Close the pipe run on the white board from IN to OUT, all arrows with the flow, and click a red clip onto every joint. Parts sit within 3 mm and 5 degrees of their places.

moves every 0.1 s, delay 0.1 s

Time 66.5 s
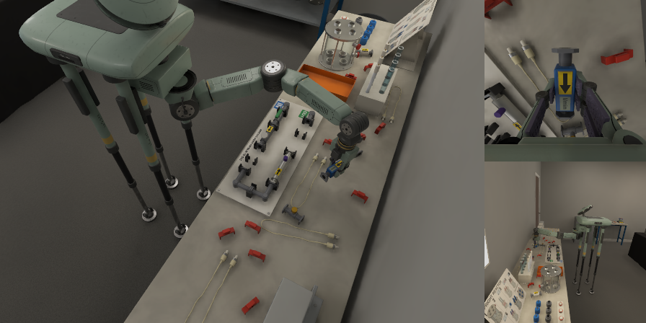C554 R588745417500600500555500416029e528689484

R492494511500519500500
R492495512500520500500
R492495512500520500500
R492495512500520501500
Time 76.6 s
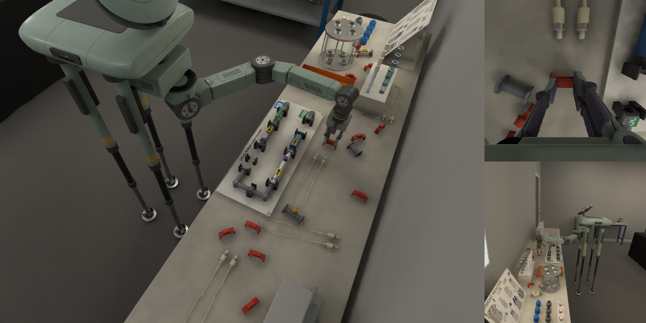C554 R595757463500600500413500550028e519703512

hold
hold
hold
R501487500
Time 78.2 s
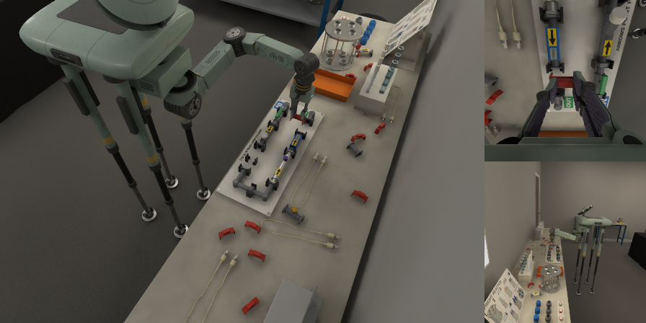C554 R554734479502600500412502548027e492689540

R448510521500499502500
R459517516
R472522511
R486520505
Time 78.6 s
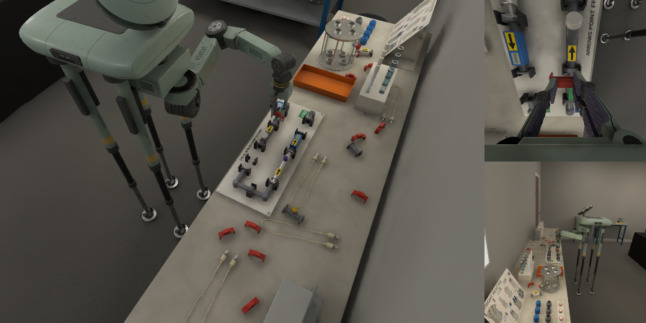C554 R536739487501600501412501548027e473687549

R495513502
R500507500
R501504500
hold
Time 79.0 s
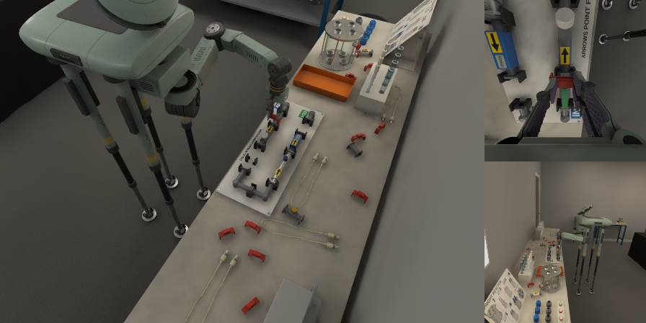C554 R534744488500600500412500548027e469690551

R500501500
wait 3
R500501500499499500500
R500503501
R500505501
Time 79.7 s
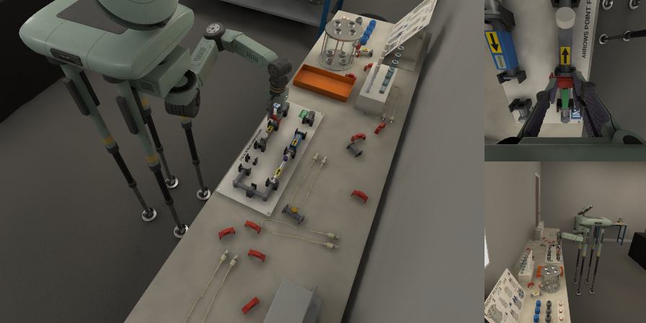C554 R534744488500600500412500547027e469691551

R500506500
R500506500
R500506500
R500506500
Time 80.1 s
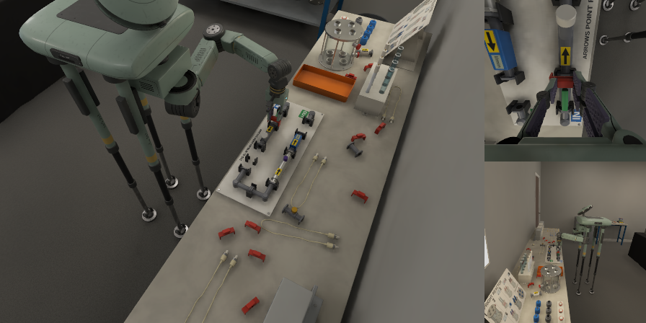C554 R534747488500600500412500547027e469692551

R500506500
R500506500
R500506500
R500506500
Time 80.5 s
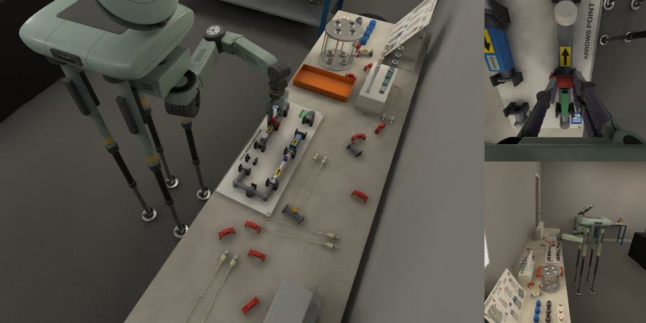C554 R534749488500600500412500547027e469693552

R500506500
R500505500
R500506500
R500508500
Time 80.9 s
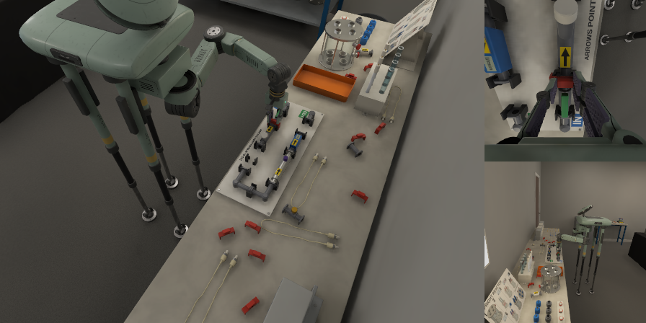C554 R534751488500600500412500547027e469694552

R500511500
R500512500
hold
hold
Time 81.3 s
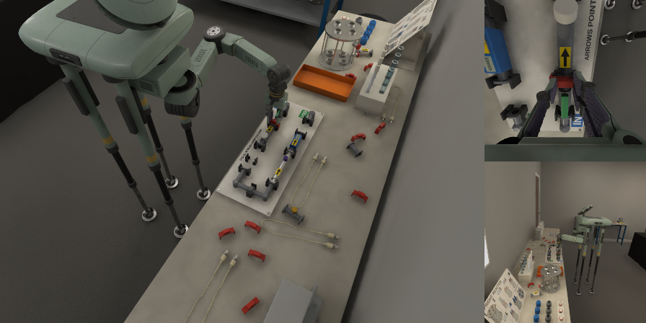C554 R534751488501600500412501547027e469694552

R500506500500500501515
R500501500
R500499500
R500496500
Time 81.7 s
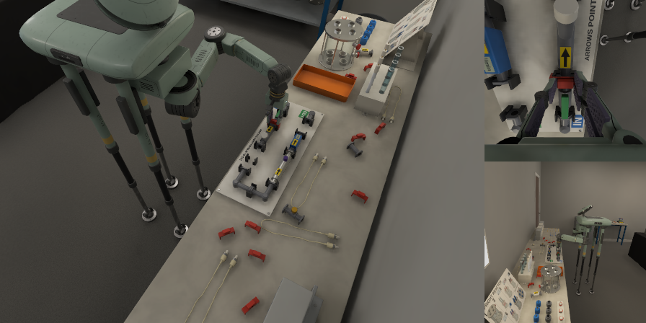C554 R534751488500600500412500547035e469694552

R500488499
R499480496500500500506
R493477482500497499500
R486481465500494500500
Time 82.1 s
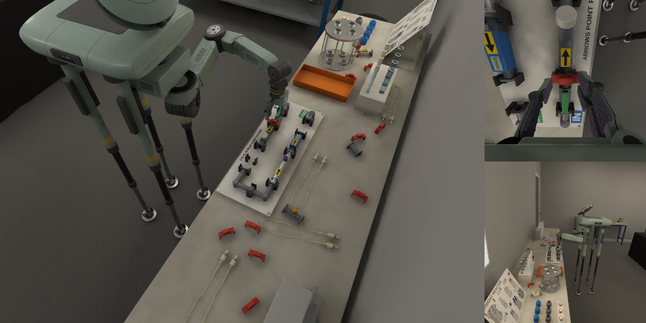C554 R533746487500600499411500546048e470692551

R481488452500491500500
R480494448500489500500
R479498445500489500500
R479499444499489500500
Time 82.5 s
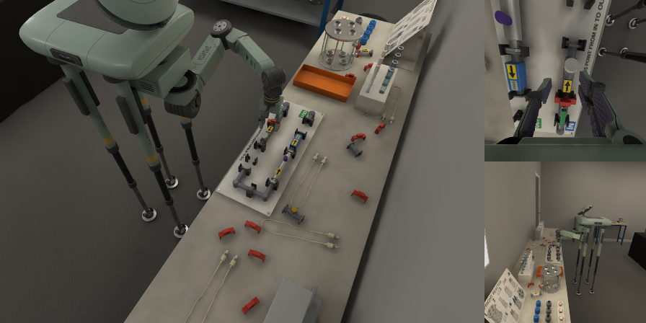C554 R526741468501600500406500534048e478685546

R480500445499489500500
R479500445499489501500
R478501444499489501500
R479500444499489500500e544496458
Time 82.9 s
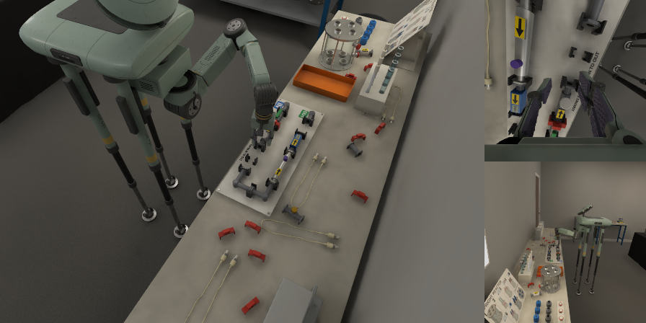C554 R517741445500600500402500519048e493677535

R479500444499489500500e544499453
R479500444499489500500e543504448
R479500443499489500500e540504442
R479500443500489500500e534499439
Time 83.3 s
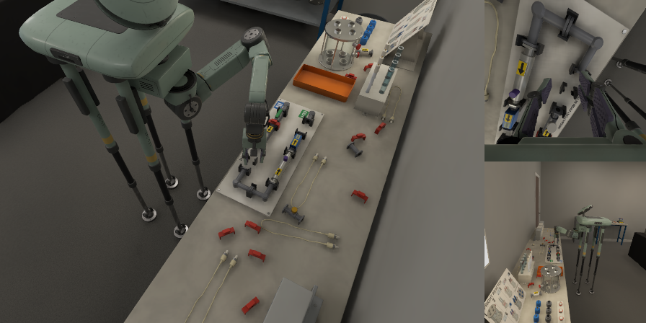C554 R508741422501600500400501504048e511675515

R479501445500489500500e528500438
R479500445499489500500e524506437
R479500444499488500500e518503436
R479500445499488500500
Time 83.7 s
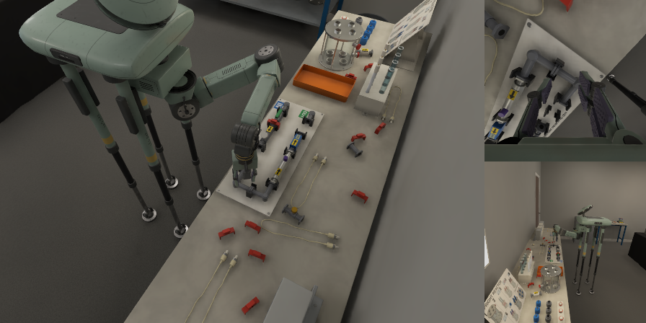C554 R500741399500600500401501488048e524676489

R479500445499489500500e506502437
R479500445499489500500e505512437
R479502444499489500500e500510438
R479504445499489500500
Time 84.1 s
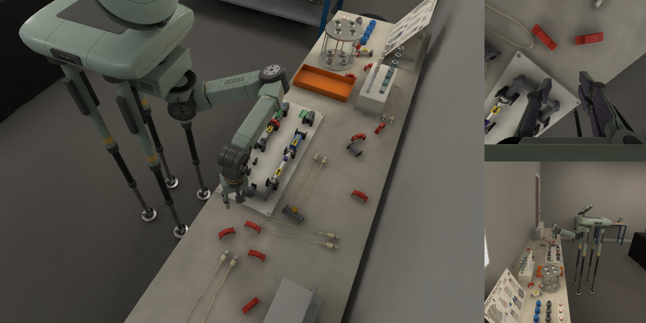C554 R491741377500600500404500472048e527677463

R483507454499491500500
R487509464499493500500
R493510479
R498509492
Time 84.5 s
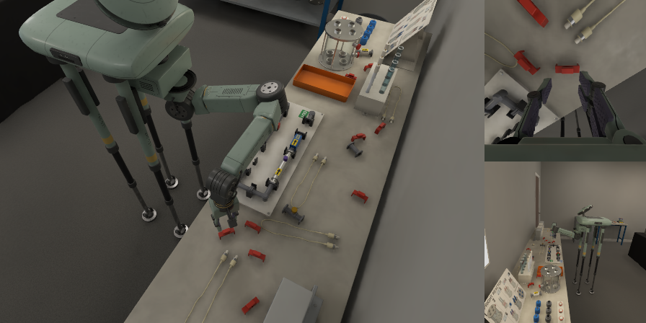C554 R484744359500600500408500461048e524678441

R501507500
R501505501
hold
hold
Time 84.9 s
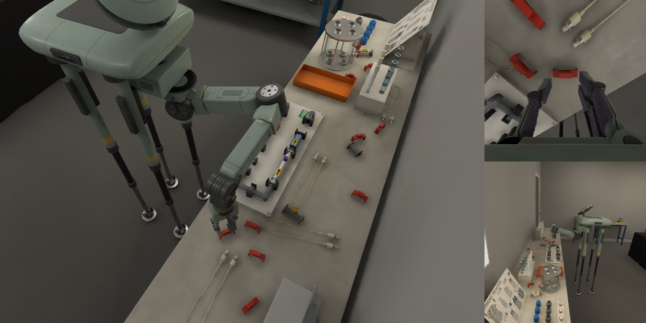C554 R484747358500600500408500461048e524680439

hold
hold
R500510500
R500520500
R500525500501499500500
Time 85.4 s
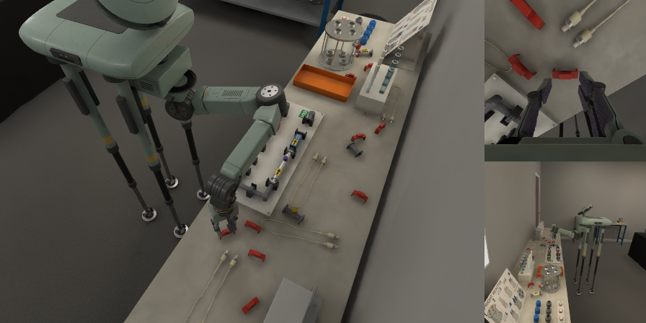C554 R484749358500600500408500461048e524680439

R501521500500499500460
R500514500500500500460
R500507500500500500460
R500503499500500500460
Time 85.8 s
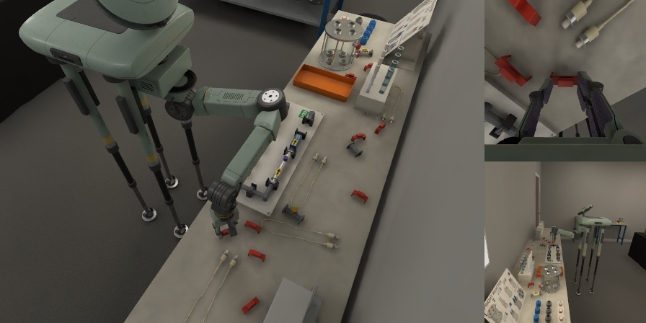C554 R484757358500600500408500461040e524684438

R501501500500500500464
hold
hold
hold
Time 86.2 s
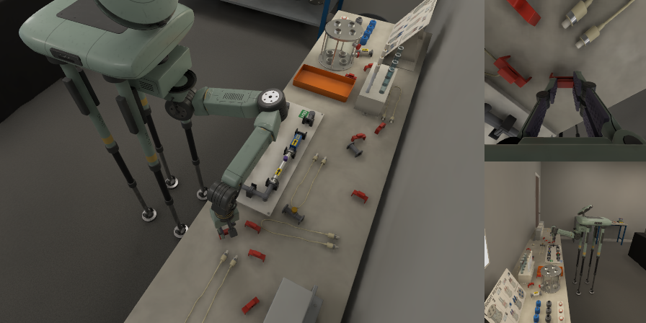C554 R484757358500600500408500461027e525685438

hold
R500488500
R500475501500499500500
R502461505500495500500
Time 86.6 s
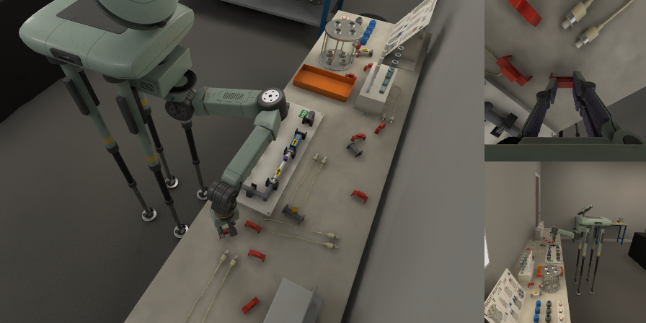C554 R484754358500600500408500461027e524684438

R506455512500491500500
R513459524500486500500e502483530
R519469535500483500500e509500540
R524481544501481501500e511506550
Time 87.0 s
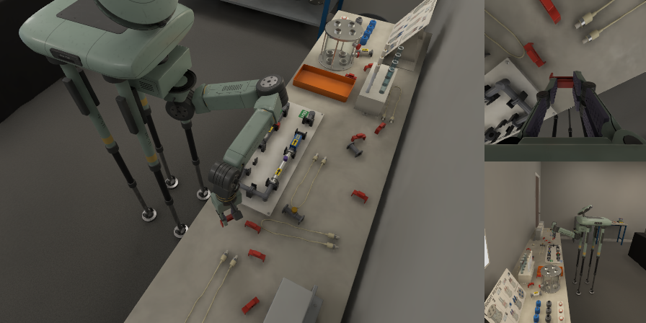C554 R488738365501600500415500448027e524676446

R526489548501481501500e507502554
R526497549501480500500e502498556
R526501549501480500500
R526506549501480500500
